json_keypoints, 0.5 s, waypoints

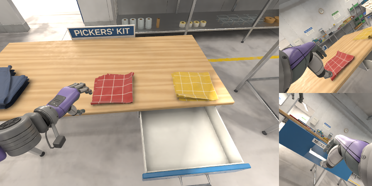R 101 -243 730, 71 0 -71, 71 0 71, 36, tips 15 22 125, 21 72 126, 4 72 125, -13 73 121. L 427 177 963, 46 -20 -86, -80 34 -50, 59, tips 15 -10 124, 21 -84 125, 4 -84 125, -13 -84 122. Base. Head -5 52. Camera 124 -6 1382, 61 -5 -79, -9 -100 0
{"right": {"points": [16.4, -242.7, 814.6, 81.3, -242.5, 709.9, 120.7, -242.7, 749.1], "thumb": [15.2, 21.7, 124.6], "index": [21.4, 72.2, 125.9], "middle": [3.6, 72.3, 125.5], "ring": [-12.5, 73.1, 121.4]}, "left": {"points": [371.3, 200.3, 1066.6, 395.1, 190.0, 942.9, 458.2, 163.1, 982.8], "thumb": [15.1, -9.6, 124.2], "index": [20.8, -84.1, 125.2], "middle": [4.1, -84.0, 125.3], "ring": [-12.9, -84.3, 122.0]}, "base": [0.0, 0.0, 0.000], "head": [-0.086, 0.908]}

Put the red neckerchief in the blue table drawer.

{"right": {"points": [17.3, -246.9, 829.0, 81.1, -245.5, 723.1, 123.1, -245.1, 765.1], "thumb": [15.2, 19.7, 124.6], "index": [21.4, 74.2, 125.9], "middle": [3.6, 74.3, 125.5], "ring": [-12.5, 75.1, 121.4]}, "left": {"points": [374.5, 199.6, 1066.1, 403.3, 186.9, 946.1, 453.4, 163.8, 977.3], "thumb": [15.1, -16.7, 124.2], "index": [20.8, -73.1, 125.2], "middle": [4.1, -73.0, 125.3], "ring": [-12.9, -73.3, 122.0]}, "base": [-0.2, 0.0, 0.000], "head": [-0.089, 0.906]}
